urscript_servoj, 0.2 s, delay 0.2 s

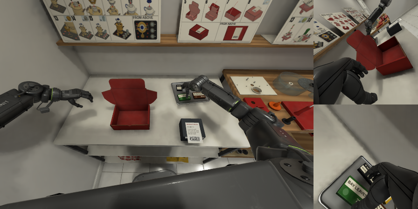R joints 43 43 -53 79 40 -52 31, 616 -279 841, 0 0 -100, 100 4 0, 70, tips 13 -2 104, 17 81 105, 3 81 105, -10 81 102, -23 81 90. L joints 68 65 -83 76 -43 56 98, 534 321 939, 8 -23 -97, -35 91 -24, 48, tips 12 -9 104, 18 -70 105, 3 -70 105, -10 -71 102, -23 -72 92. Torso joints 762. Base. Head -8 54. Camera 126 -10 1423, 58 -8 -81, -14 -99 0
servoj([0.7515, 0.7507, -0.9215, 1.3786, 0.6985, -0.9005, 0.5427]) # right
rq_move(32) # right
set_thumb([0.013, -0.002, 0.104]) # right
set_index([0.017, 0.081, 0.105]) # right
set_middle([0.003, 0.081, 0.105]) # right
set_ring([-0.010, 0.081, 0.102]) # right
set_little([-0.023, 0.081, 0.090]) # right
servoj([1.1824, 1.1421, -1.4490, 1.3278, -0.7509, 0.9786, 1.7167]) # left
rq_move(102) # left
set_thumb([0.012, -0.009, 0.104]) # left
set_index([0.018, -0.070, 0.105]) # left
set_middle([0.003, -0.070, 0.105]) # left
set_ring([-0.010, -0.071, 0.102]) # left
set_little([-0.023, -0.072, 0.092]) # left
set_torso([0.762])
set_base([0.000, 0.000, 0.0000])
set_head([-0.1407, 0.9434])

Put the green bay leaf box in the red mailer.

servoj([0.7306, 0.7145, -0.9330, 1.2979, 0.6870, -0.8315, 0.5144]) # right
servoj([1.1825, 1.1411, -1.4490, 1.3267, -0.7509, 0.9792, 1.7167]) # left
rq_move(101) # left
set_ring([-0.010, -0.070, 0.102]) # left
set_base([0.000, 0.000, 0.0005])
set_head([-0.1385, 0.9434])
